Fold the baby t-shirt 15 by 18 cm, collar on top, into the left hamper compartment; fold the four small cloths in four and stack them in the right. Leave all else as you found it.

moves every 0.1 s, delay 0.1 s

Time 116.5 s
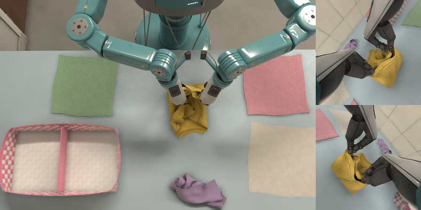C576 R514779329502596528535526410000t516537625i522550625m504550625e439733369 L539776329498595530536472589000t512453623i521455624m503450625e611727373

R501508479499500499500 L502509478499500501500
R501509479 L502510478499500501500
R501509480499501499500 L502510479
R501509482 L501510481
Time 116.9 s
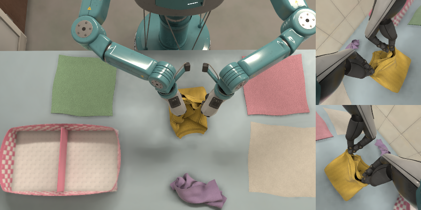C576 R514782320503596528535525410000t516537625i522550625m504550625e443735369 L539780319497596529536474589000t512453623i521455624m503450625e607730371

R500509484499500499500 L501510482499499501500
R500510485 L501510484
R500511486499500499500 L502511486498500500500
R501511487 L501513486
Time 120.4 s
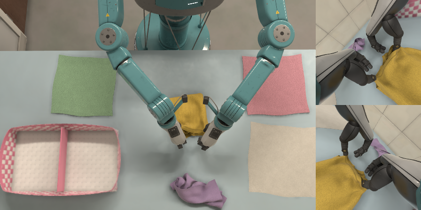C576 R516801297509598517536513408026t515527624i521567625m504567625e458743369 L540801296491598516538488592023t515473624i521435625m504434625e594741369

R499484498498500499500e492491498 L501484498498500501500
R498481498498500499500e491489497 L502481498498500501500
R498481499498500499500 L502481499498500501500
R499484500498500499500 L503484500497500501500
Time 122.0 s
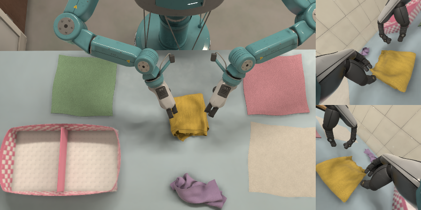C576 R506786324515598486536481408024t515527624i521566625m504566625e420744380 L545786326484598487537518591024t515473624i521434625m504433625e629741387

R492499527496500499500 L503499531495500501500
R493499523496500500500 L502499526496500500500e510500511
R495499516497500500500 L501499518498500500500e507498507
R497500510 L501500511499500500500e504501505
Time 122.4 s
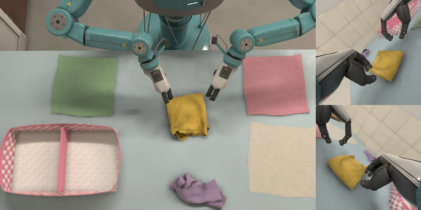C576 R503786334516597480535475410024t515527624i521566625m504566625e415746384 L546786337484597480536525590024t515473624i521434625m504433625e633742392

R498501505500500500500 L501501505
hold
L500500500500500500500
hold
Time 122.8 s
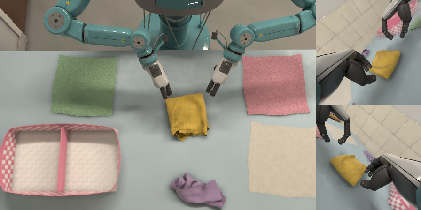C576 R502786337516596479535474410024t515527624i521566625m504566625e414747386 L547786340483596478536526590024t515473624i521434625m504433625e634742393

hold
R502502499499499500500 L498502500499499500500
R503504499498498500500 L495504500498497500500
R505508499497497500500 L492508500497495499500
R507511499496496500500 L490511500496493498500
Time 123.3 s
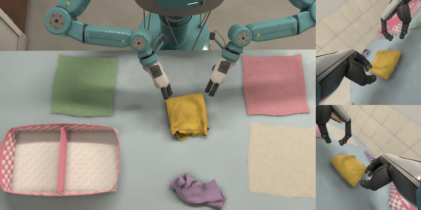C576 R503787336517596477537472411024t515527624i521566625m504566625e414747386 L545787340484596476533528590024t515473624i521434625m504433625e633744393

R509513498495496501500 L488514500496492498500
R509514498494496501500 L487514499495492499500
R509515498495495500500 L487515499495492499500
R509515498495495500500e504508501 L488515500495492499500
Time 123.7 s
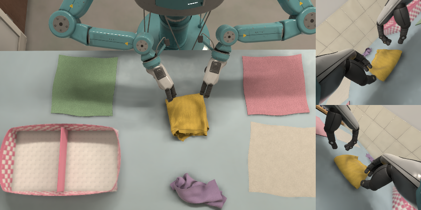C576 R508793335518594470544466417024t515527624i521566625m504566625e416753386 L540793339490594468522534591024t515473624i521434625m504433625e623754388

R507514497496497500500 L490514499496494499500
R505513498498498500500 L493513499497496499500
R503512498 L496512499
R502511498 L498511499
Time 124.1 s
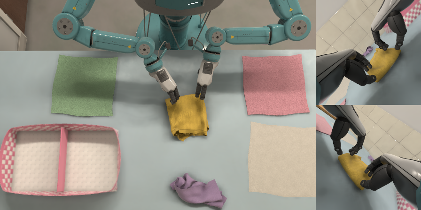C576 R510799334518593468547463420024t515527624i521566625m504566625e418756387 L537799339494593463517538591024t515473624i521434625m504433625e617760387

R502510497 L499510498e498501500
R502510498 L499511497
R501511498 L499510497
R501510498 L499510498
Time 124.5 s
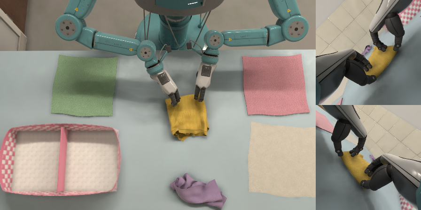C576 R511803333518593468547463420024t515527624i521566625m504566625e420758387 L536803338493593463517538591024t515473624i521434625m504433625e616761388

R501508498 L500509498
R501507499 L500508498
R501506499 L500505498
R500504499 L500503499
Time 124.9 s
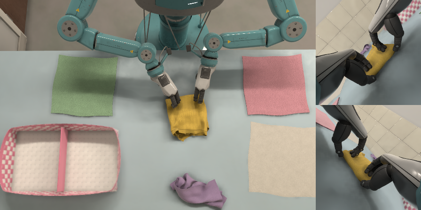C576 R511807333518593468547463420024t515527624i521566625m504566625e421760388 L536807337494593463517538591024t515473624i521434625m504433625e616762388

R500501499
hold
hold
Rt500505500i500496500m500495500 Lt500495500i500504500m500505500
R500501500 L499501499501500500500
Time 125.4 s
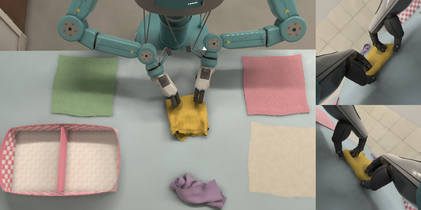C576 R511807332518593468547463420022t515528624i521566625m504565625e421760388 L536807337493593463517538591023t515472624i521434625m504434625e616763388

Rt500505500i500496500m500495500 Lt500495500i500504500m500505500
R500501500501500501500t500505500i500496500m500494500 L500501499502500500500t500496500i500504500m500506500
R500501500502501501500i500496500m500494500 L500501500t500496500i500504500
Rt500505500i500496500m500494500 L500501500502500500500t500496500i500505500m500506500
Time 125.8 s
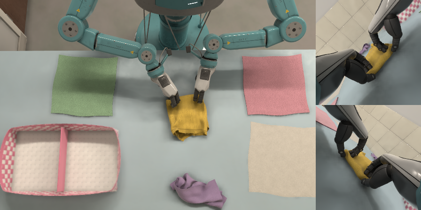C576 R511807332518593469547464419011t516534625i521561625m504558626e421760387 L536807337493593465517536592012t515467624i521440625m504441626e616762388

R500501500501500500500t500505500i500495500m500494499 Lt500495500i500505500m500506499
Rt499505500i500495500m500493499 Lt500495500i500505500m500506499
R499501499t499506499i500495500m500493499 L500501500t500494500i500506500m500507499
Rt499507499i500494500m500494499 Lt500493499i500507499
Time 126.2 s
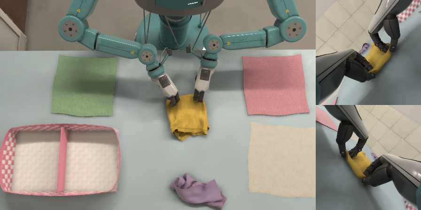C576 R511807332518594470547465419003t516536625i522556626m504553626e421760387 L536807337493594466517535592006t516465626i521443626m504445626e616762388

Ri500494499m501493499 Lt500497499i500508499
R500501500t499504499i499492499m501498499 Li500508498m501502498
Rt499506498i499494498m501496498 Lt500487496i499507497m501505497
Rt501517494i499490496m500493496 Lt501475492i498513494m501509496
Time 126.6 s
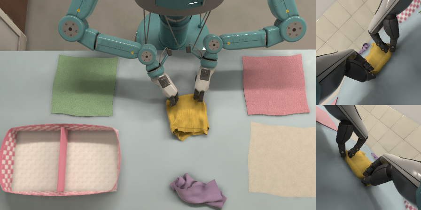C576 R511807332518594469547465419002t516536626i522553626m504552627e421760387 L536807337493594466517535592005t516467626i522447626m504446626e616762388

Rt502529488i498483492m501489494 Lt503465485i498519490m501512494
Rt503536483i498478489m501486492 Lt504464483i498522489m501513493
Rt503536483 Lm500513493
hold
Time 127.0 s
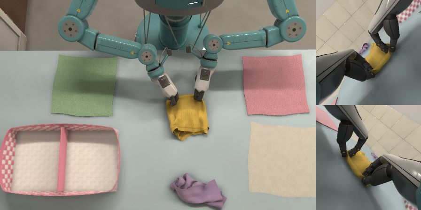C576 R511807332518594469547465419000t516538625i521553626m506552627e421760387 L536807337493594466517535592002t516463625i521446626m505447626e616762388

hold
hold
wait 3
R500499500 L500499500
R500497500501500501500 L500497500
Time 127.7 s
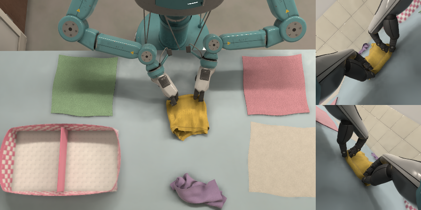C576 R511807332518594470547465419000t516538625i520553626m506552627e421760387 L536807337493594466517535592001t515463625i521446626m502447626e615762388

R499493501 L500493500501500500500
R500489502501501500500e498491496 L500489501
R499486501 L500486501501500500500
R499485501502500500500 L500485501501501501500e503490495
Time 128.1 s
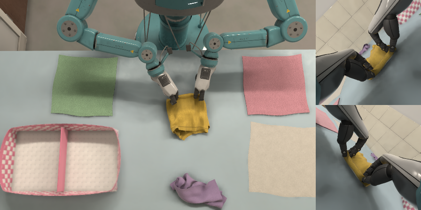C576 R511804333517594470546466418000t516538625i520553626m506552627e421758386 L536804337493594467517534593001t515463625i521446626m502448626e616761387

R500484502502500500500 L500484501501501501500
R500483502502501500500 L500483501502501500500
R499483503502501500500 L500483501502501500500
R499483503502501500500 L499483502502501500500
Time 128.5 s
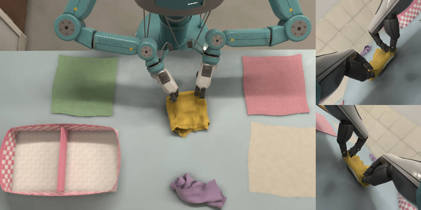C576 R511797334517595473545468417000t516538625i520553626m506552626e420754385 L535797338492595469518532593001t515463625i521446626m502448626e617757385

R499483504502501500500 L499482502502502500500
R499482504503501501500 L499481503503502500500
R499480504504501501500 L499481503504502501500
R499479505504502501500e499484494 L499480503504502501500e503485494
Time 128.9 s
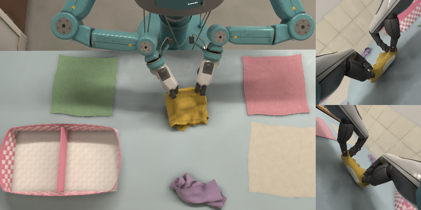C576 R510788336516596477544472415000t516538625i520553626m506552626e419748382 L535788339491596474521528594001t515463625i521446626m502448625e618752383

R498479506504502501500e499484494 L499479503504503501500
R498479506504502501500e500486495 L498479504504503500500
R498479505504502500500e500488496 L498479504504503500500
R499479505504502500500e501487495 L498479504504502500500
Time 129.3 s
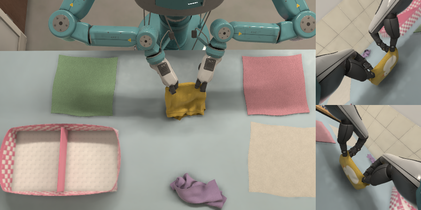C576 R509779338514597482542478412000t516538625i520553626m506552626e419742380 L534779341489597480525523594001t516463625i521446626m502448625e619746381

R499480506503502501500e501486495 L499480504504502500500
R499481506503502501500 L498481504504502501500
R498482506504502500500 L499481504503502501500
R498481506504501500500 L498481504503502500500
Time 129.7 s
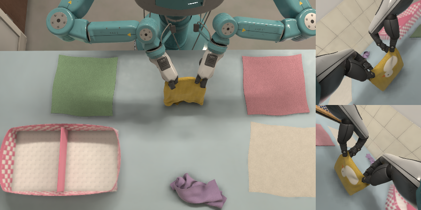C576 R509772341513598486539482410000t516538625i520552626m506552626e419738379 L534772343488598485527518595001t516463625i521446626m502448625e619742380

R498480507504501500500 L498480505504502500500
R498479508504502500500 L497480506504503500500
R498480509504502500500 L498480506504503500500
R498480508504502500500 L498480506504502501500
